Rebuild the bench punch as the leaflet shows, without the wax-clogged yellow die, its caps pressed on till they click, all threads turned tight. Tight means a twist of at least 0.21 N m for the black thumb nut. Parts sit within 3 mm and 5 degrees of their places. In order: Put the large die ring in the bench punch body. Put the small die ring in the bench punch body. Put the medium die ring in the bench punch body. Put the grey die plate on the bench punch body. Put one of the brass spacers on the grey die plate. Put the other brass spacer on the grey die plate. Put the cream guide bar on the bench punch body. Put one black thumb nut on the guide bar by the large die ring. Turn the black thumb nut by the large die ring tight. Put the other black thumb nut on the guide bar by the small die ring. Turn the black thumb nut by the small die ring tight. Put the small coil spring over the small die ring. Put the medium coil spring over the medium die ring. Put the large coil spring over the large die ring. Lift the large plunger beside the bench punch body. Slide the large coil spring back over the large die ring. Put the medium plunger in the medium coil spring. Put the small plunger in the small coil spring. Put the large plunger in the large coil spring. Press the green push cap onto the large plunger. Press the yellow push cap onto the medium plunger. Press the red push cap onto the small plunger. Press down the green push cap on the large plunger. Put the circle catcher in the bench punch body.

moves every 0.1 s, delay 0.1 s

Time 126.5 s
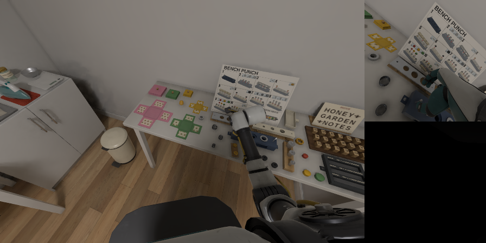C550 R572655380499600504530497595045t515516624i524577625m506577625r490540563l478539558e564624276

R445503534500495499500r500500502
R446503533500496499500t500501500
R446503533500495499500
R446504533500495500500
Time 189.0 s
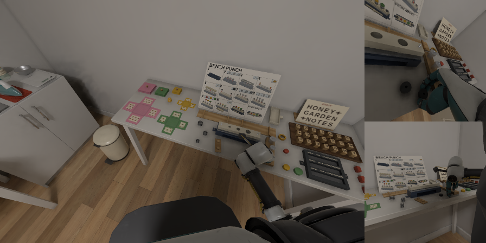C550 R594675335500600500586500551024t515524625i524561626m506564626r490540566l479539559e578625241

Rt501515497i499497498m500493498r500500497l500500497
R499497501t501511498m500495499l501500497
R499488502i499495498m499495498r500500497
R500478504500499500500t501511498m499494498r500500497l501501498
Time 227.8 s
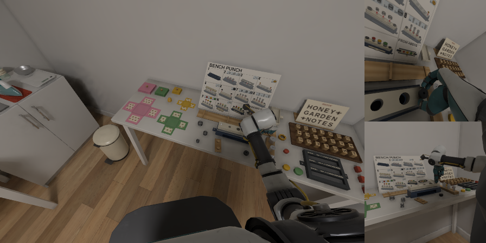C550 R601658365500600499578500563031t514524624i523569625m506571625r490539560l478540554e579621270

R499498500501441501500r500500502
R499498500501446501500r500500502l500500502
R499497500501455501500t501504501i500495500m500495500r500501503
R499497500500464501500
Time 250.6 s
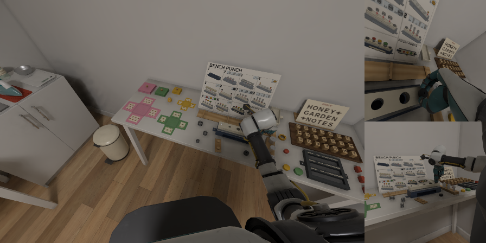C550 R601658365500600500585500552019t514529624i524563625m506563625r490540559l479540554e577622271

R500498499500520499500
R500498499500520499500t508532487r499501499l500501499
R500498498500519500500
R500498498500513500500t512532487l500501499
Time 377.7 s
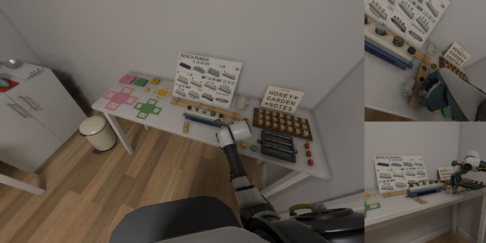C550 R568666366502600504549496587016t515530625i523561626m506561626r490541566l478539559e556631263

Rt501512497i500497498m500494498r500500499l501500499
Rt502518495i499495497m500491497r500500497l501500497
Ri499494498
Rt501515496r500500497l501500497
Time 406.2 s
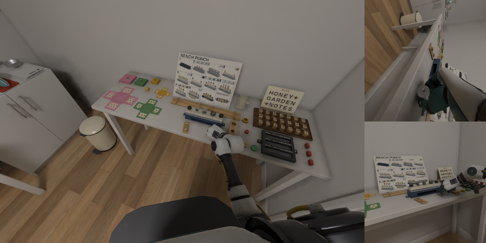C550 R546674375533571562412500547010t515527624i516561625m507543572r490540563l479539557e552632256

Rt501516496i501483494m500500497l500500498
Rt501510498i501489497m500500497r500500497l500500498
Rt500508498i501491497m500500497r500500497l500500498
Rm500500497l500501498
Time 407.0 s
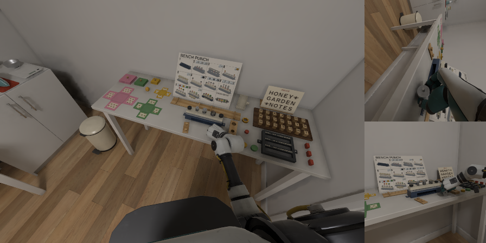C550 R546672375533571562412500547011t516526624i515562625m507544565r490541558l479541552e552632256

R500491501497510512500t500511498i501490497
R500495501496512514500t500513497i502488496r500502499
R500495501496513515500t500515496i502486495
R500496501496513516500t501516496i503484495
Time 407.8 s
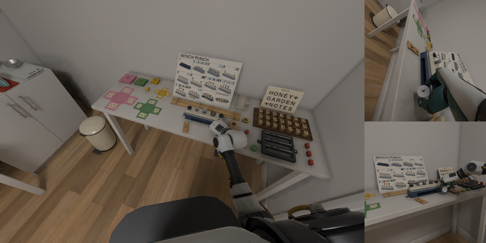C550 R546668375522586547432479570011t516527624i515561625m507544563r490543556l478542551e554632258

R501497501496514515500
R501497500496514515500
R501497500496513516500
R501497500496513516500
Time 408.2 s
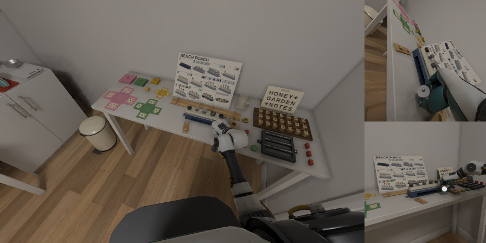C550 R547668375512591539451471582010t516527624i515561626m507544563r490543556l478542551e555632258

R501497501496513516500
R501497501496513515500
R501497501496513515500
R501497500496513515500
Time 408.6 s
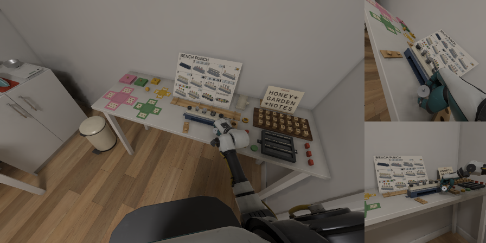C550 R547668376498594533473468591010t516527624i515561626m507544563r490543556l478542551e556631259

R501497500496513515500
R502498500496513515500
R502498500496513515500
R501498500496513516500
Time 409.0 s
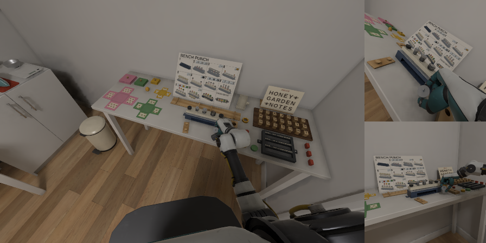C550 R547668376485594529495470595010t516527624i515561626m507544563r490543556l478542551e557631259

R501498500496513516500
R501498500496513516500
R501498500496513515500
R501498500496513515500
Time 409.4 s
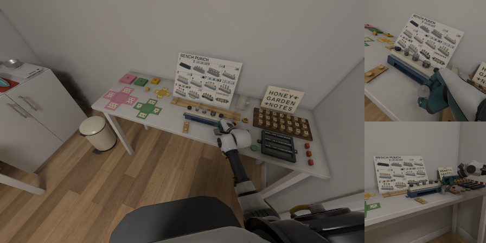C550 R547668376470591528517476596010t515527624i515561626m507544563r490543556l478542551e558631259

R501499499496513515500
R501499499496514516500
R501499499496513515500
R501498500497513515500
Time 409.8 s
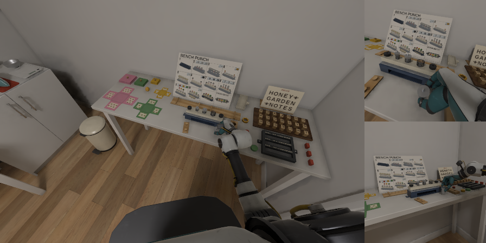C550 R547668376457585529537487592010t515527624i515561626m507544563r490543556l478542551e559631259

R501500500497510512500
R501502500498507508500
R500503500499504504500
R500502500
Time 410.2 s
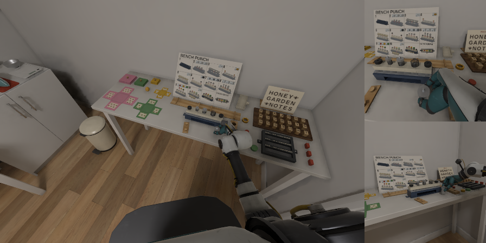C550 R548668376448579532550498586010t515527624i515561626m507544563r490543556l478542551e559631259

R499501499
hold
hold
hold
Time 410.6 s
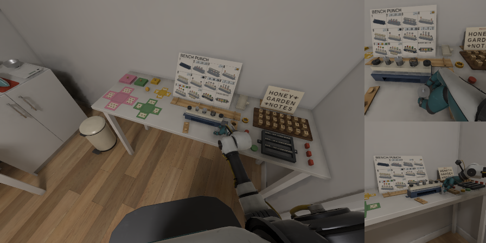C550 R548669376447578533552499585010t515527624i515561626m507544563r490543556l478542551e559631258

R499500500
R499502500
R499503500
R499502499t502515496i503485495
Rt501505499i501495499
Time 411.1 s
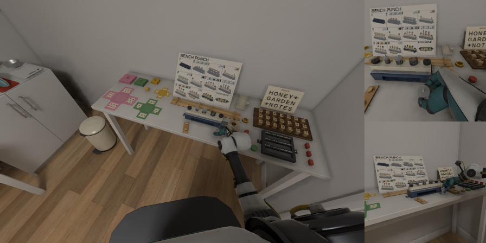C550 R548671377447578533552499585010t515527624i515561626m507544563r490543556l478542551e558631259

Rt500499500i500501500
Rt500497500i499503500
Rt500495500i499504500
Rt500485500i500517499m500500504r500500503l500498504
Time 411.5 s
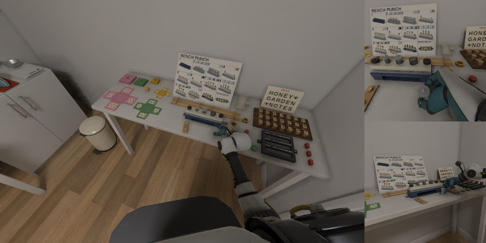C550 R548671377447578533552498585014t515525624i515564626m507544563r490543556l478542551e558631259

Rt500490500i500515499m500499504r500499504l500499503
Rt500495500i500510499m499499509r500498507l501498506
Ri500502500r500499504l500500503
Rm500500506r499501503l500500503
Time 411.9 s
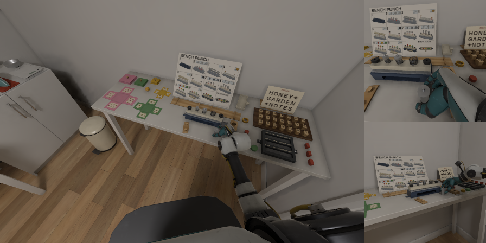C550 R548671377447578533552499585032t515514624i515579625m507543568r490542560l478540555e558631259

R500498500r500500502l500500502
R501492499m500500502r500500502
R503484498
R504479498r500499501l501500501
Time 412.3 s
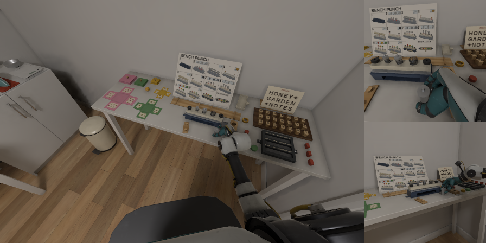C550 R548670377447578533552499585031t515515624i515579625m507543574r490541564l478540558e559631259

R503479498499499498500r500499501
R500483499497498494500
R498487500495496489500r500500501
R496489501493495485500r500500501l500499500
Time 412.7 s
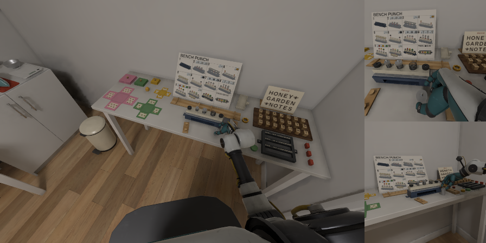C550 R549664376449580532551498586031t515515624i515579625m506543574r490540565l479540559e561630259

R495491501492495483500
R495491502492495482500
R495491501492495482500
R495491501492494482500
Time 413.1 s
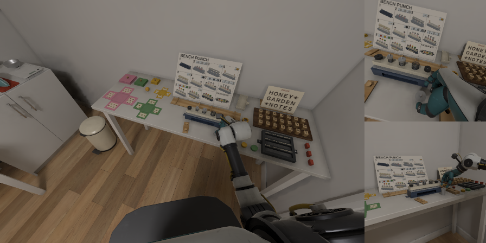C550 R549661376465591521545496589031t515515624i515579625m506543574r490540566l479539559e555631264

R494491501491494482500
R494492502492495482500
R494492501492495483500
R495493501494496486500
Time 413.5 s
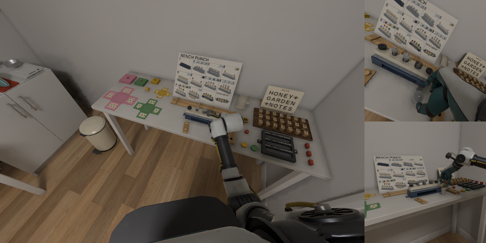C550 R548658376487599509537496593031t515515624i515579625m506543574r490540566l479539559e546630270

R496494500495497490500
hold
R499498499499499498500
hold
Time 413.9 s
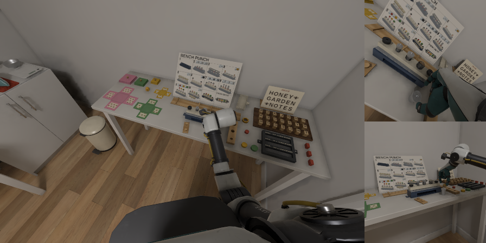C550 R547657376500600503533497594031t515515624i515579625m506543574r490540566l479539559e540629274

hold
hold
Rt500497501i501504501m500500504
Rt500489501i503513501m499505522
Rt500480500i505520500m499529543
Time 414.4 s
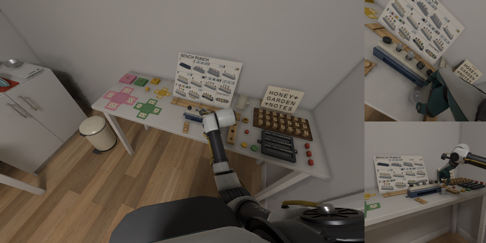C550 R547657376501600503533497594032t515515625i515580626m506543575r490540566l479539559e540629274

Rt500477498i506519499m500552544
Ri506512499m501555527
Ri504507498m501534506
Rt500497499m501516500
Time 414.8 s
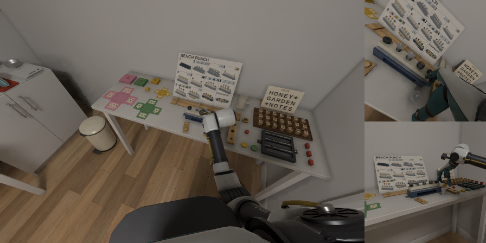C550 R547657376501600503533497594091t515490624i522603625m506590626r490540566l479539559e540629274

hold
hold
Rm500501500
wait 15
Rt500509502i500498500m500495500
Rt500517502i500491500m500488500
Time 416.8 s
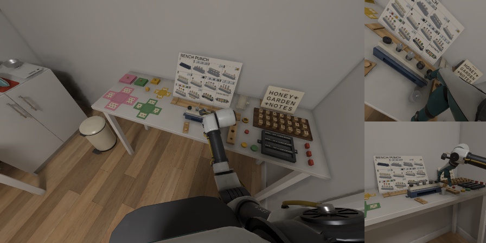C550 R547657376501600503533497594096t515488623i523602626m506606626r490540566l479539559e540629274

Rt500516501
Rt500511500i500495499m500489500
Rt500510500i500493499m500488500
Rt500512500i500491500m500488500
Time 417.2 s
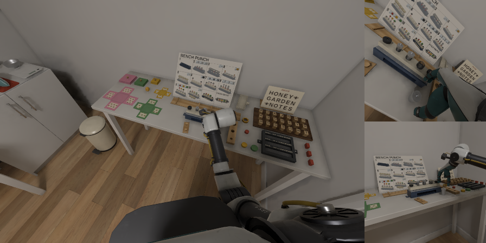C550 R547657376501600503533497594073t515505625i523592626m506594626r490540566l479539559e540629274

Rt500505500i500490500m500488500
Rt500503500i500490500m500495500
Rt500502500i500496500m500495500
Ri500496500
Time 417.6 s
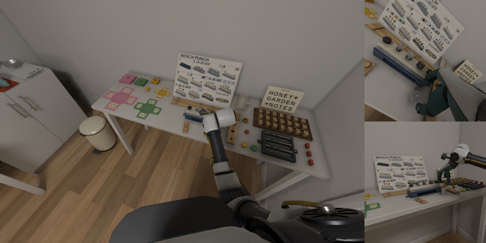C550 R547657376501600503533497594052t515513625i523581626m506580626r490540566l479539559e540629274

Rt500500499m500498500
Rt500507499i500494499m500496499r500500499l500501499
Rt500501500i501500500m500499500r499500500l500501500
R499500499l500500501
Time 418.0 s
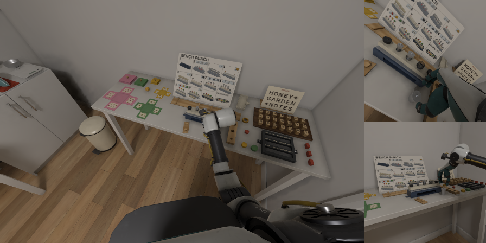C550 R547657376501600503533497594045t515516624i523576626m506577625r490540566l479539559e540629274

R499505499m500502500
R499511499i500501500m500501500
R499516499r501500500
R499518499
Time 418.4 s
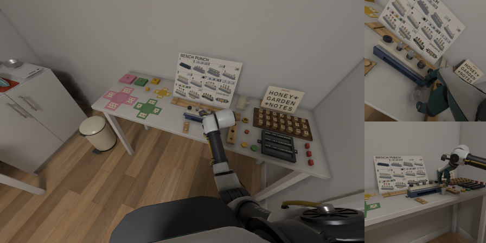C550 R547659376501600503533497595045t515517624i524577626m506577625r489540566l478539560e540629274

R500518499
R500515499t500505500i500494500m500495500
R500509500
Rt500505500i500494500m500495500
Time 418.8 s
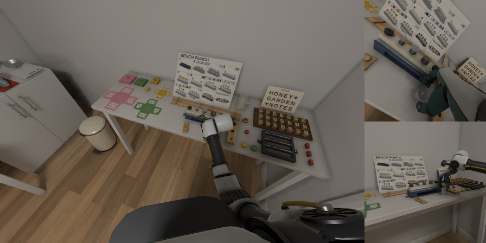C550 R547666376501600502533497595044t515517625i524576626m506576625r490540566l479539560e540629272

Rt500505500i500494500m500495500
Rt500504500i500494500m500495500
R499498499t500505500i500493500m500495500
Rt500499500i500493500m500495500
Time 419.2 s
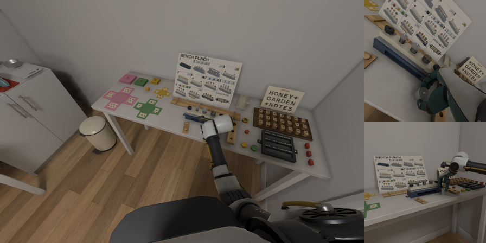C550 R547667376501600503533497595030t515523625i524568626m506569625r490540566l479539560e540629272

R499498499t500502499i499497499m500499499
Rt501510497i499495498m500497498r500500499l500500499
Rt502520495i499493497m500495497r500500497l501500497
Rt502523494i498490497m500492497
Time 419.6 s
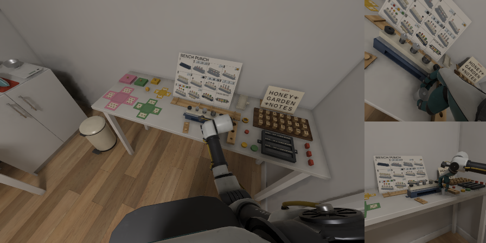C550 R547667376501600503533497594028t515523624i524565626m506567625r490540566l478539560e540629272

Ri498489497r500500497l501501497
Rr500500497l501500497
Rm499491497l500500498
Rr499500497l500500498
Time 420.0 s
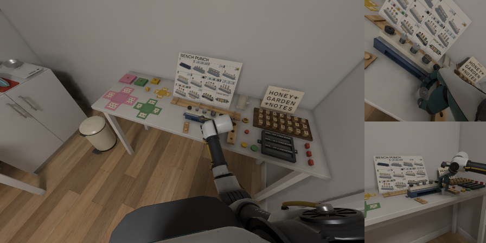C550 R547667376501600503533497594026t515525624i524566626m506567625r491540562l479539556e540629272

hold
R499492499m500492497r500500497l500501498
R499481500
R498467506
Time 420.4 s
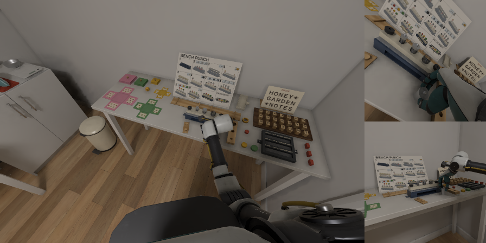C550 R547666376501600502533497594026t515525624i524566626m506566625r490540559l479540553e540629272

R497454515r500501498l500501498
R496449526
R495451538
R494459546r499501499l500501499
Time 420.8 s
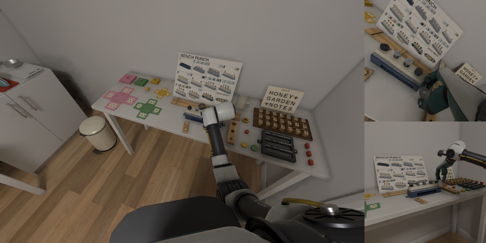C550 R546651383501600503533497594026t515525624i524566626m506566625r490541557l478541551e539626280

R493468549
R494481540
R496498525i498488496r500502500
R498508509
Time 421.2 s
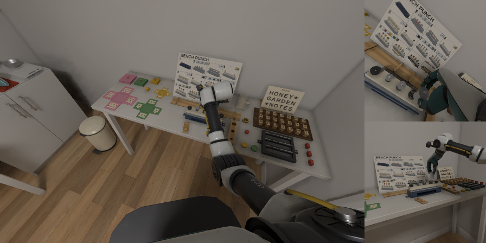C550 R544641400501600502533498595026t515525624i524566626m506566625r490542556l478542551e536615297

R499509500
hold
hold
hold
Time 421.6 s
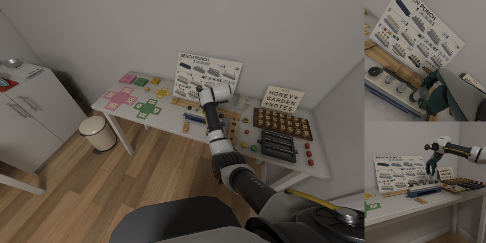C550 R544644401501600503533497594026t515525624i524565625m506566625r490543556l478542550e536614298

hold
R499500499
R500501499500500499500
R500502499
R500501499
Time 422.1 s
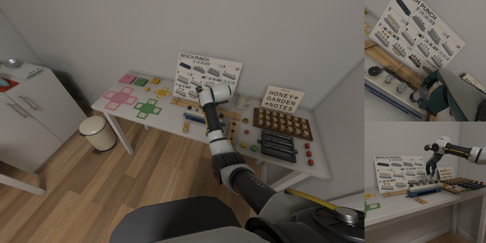C550 R544645401501600502533497594026t515525624i524565625m506566625r490543556l478542550e536614298

R499502499
R499503499
R499504499
R500505499
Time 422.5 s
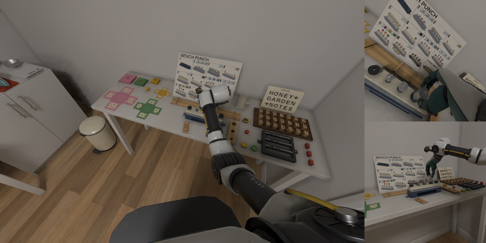C550 R544647401501600502533497594026t515525624i524565625m506566625r490543556l478542550e536614298

R501506499499500502500
R502505499498501504500
R501503500
hold
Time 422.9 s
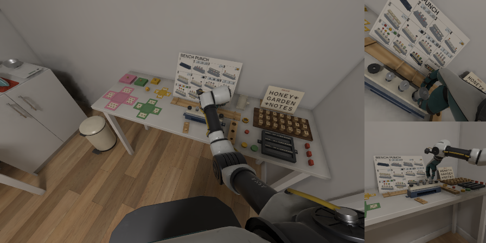C550 R545650401498600501533500594026t515525624i524565625m506566625r490543556l478542550e537614298

hold
R498496498
R498496498
R498497498
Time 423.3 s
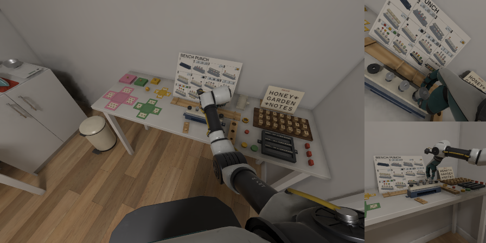C550 R544650401498600501533500594026t515525624i524565625m506566625r490543556l478542550e537614298

hold
R498497499
R498497498501500498500
R497497498502499496500
hold
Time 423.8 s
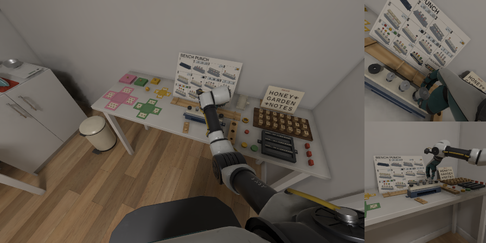C550 R544650401499600501533499594026t515525624i524565625m506566625r490543556l478542550e536614298

hold
R500499499
R500501499
R500502498
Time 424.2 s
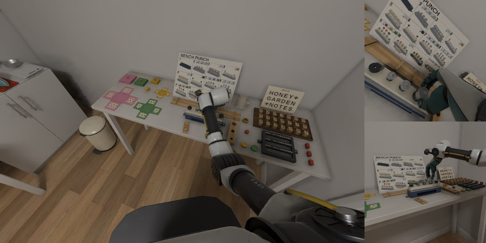C550 R544650401501600502532497595026t515525624i524565625m506566625r490543556l478542550e536615297

R499503498
Rt501520495m500492498
hold
hold
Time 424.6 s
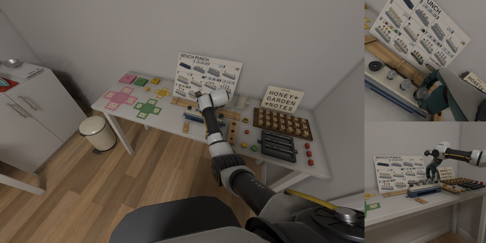C550 R544652401501600502533498595026t515525624i524565625m506566625r490543556l478542550e536615297

hold
R499501499
R499505499
R499506499
R499505499t502515496i499491498m500494498
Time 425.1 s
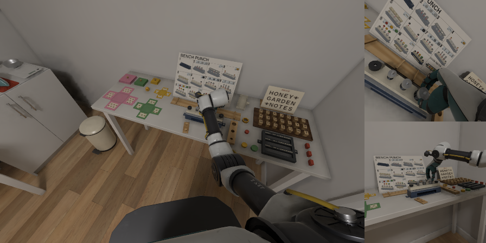C550 R544653401501600502533497595026t514525624i524565625m506566625r490543556l478542550e536615297

Rt501505499i500497499m500498499
R499500499501501500500t500499500i500501500m500501500
Rt500497500i500503500m500503500
R499499499500500500500t500495500i499505500m500505500
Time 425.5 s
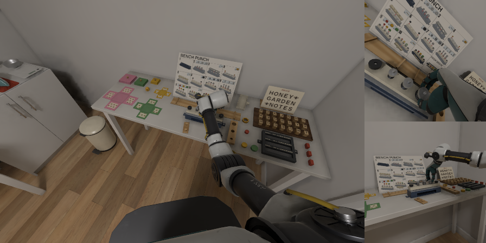C550 R544655401501600503533497594028t514524624i524566626m506567625r490543556l478542550e536616297

Rt501494500i499508500m500507500r500498503l500498504
R500496499t501497500i500506500m500505500r500499503l500499503
R500488498t501500500r500498506l501498506
R503479495t500497500i500505500m500505500r500499503l501499503
